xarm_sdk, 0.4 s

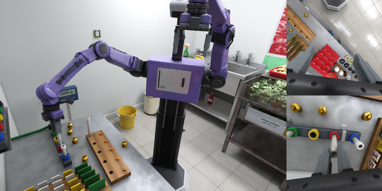R 569 -497 162, 0 0 -100, 34 94 0, 18. L 459 73 581, 0 0 -100, 0 100 0, 94. Base. Camera 1106 76 704, -87 -23 -44, -28 96 4
right.set_servo_cartesian([569.3, -497.3, 161.6, 179.9, 0.1, 160.0])
right.set_gripper_position(164)
left.set_servo_cartesian([459.4, 72.5, 580.8, 180.0, 0.0, -180.0])
left.set_gripper_position(850)
base.move(0.0, 0.0, 0.0)

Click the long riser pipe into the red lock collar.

right.set_servo_cartesian([569.2, -496.2, 164.3, 179.9, 0.1, 160.0])
right.set_gripper_position(381)
left.set_servo_cartesian([459.5, 73.8, 581.2, 180.0, 0.0, -180.0])
